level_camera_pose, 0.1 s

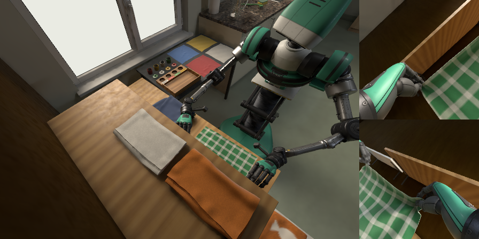R -6 721 390, -10 54 -84, -7 -84 -53, 0, tips 16 53 123, 22 63 126, 3 45 125, -13 47 121, -28 49 109. L 241 707 178, -69 34 -63, 37 92 9, 0, tips 13 -49 122, 22 -52 126, 2 -51 128, -12 -47 122, -28 -49 109. Base. Camera 949, -5 81 58, 100 6 0
R498680347490554416493416447000t500500500i500500500m500500500r500500500l500500500 L560677295431534437537592509000t500500500i500500500m500500500r500500500l500500500 B500500500

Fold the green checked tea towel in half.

R496679345490554416493416447000t501515493i498486495m501495497 L558676292431534436537592509000t504487494i498515494m502510495l500499500
